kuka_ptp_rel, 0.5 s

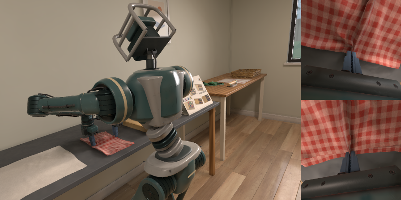R joints 78 23 -98 98 -103 76 -15, 423 -38 823, 1 5 -100, 100 4 1, 3. L joints 89 34 -112 102 -94 64 160, 433 119 824, 0 -7 -100, -100 -3 0, 2. Torso joints 382. Base. Camera -569 630 1336, 68 -69 -25, -73 -68 -8

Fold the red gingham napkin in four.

R: PTP_REL {A1 2.64, A2 0.62, A3 2.00, A4 1.75, A5 2.73, A6 2.76, A7 0.33}
R: GRIP(1.8)
L: PTP_REL {A1 2.91, A2 1.12, A3 1.97, A4 2.01, A5 2.66, A6 3.11, A7 -0.05}
L: GRIP(2.3)
